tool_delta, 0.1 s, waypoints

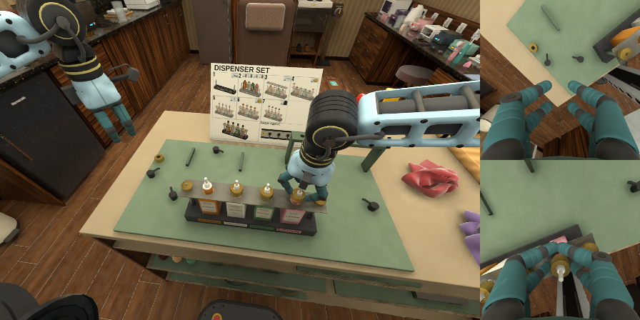R 150 380 251, 8 99 13, 88 0 -48, 0, tips 18 -9 126, 19 3 124, -19 21 131, -19 -20 130. L -292 287 355, -1 100 0, 67 0 -74, 23, tips 19 19 131, 19 -20 131, -19 -20 131, -19 20 131. Base. Camera 546, 0 74 67, 100 0 0

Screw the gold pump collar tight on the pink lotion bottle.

R499506500494500537501t500504498i500495498m500475490r500525489 L500500500500500501499t500500500i500500500m500499500r500500500 B500500501
